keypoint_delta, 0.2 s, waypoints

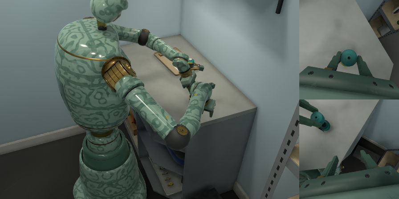R 239 911 1027, 18 91 37, 90 0 -44, 69. L 227 941 1222, 41 90 -16, -38 0 -93, 49. Base. Camera 1790, -2 63 78, 100 2 0

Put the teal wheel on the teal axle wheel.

R500500500 L499508500505499509497499491 B500500500
